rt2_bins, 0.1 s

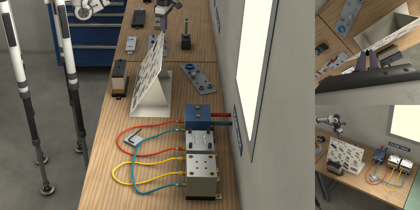R 562 -414 315, 0 0 -100, -66 -75 0, 12. Base. Camera -67 -2181 1230, 25 76 -59, 95 -32 -1

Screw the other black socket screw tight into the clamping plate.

0 110 126 121 129 128 142 255 128 128 128
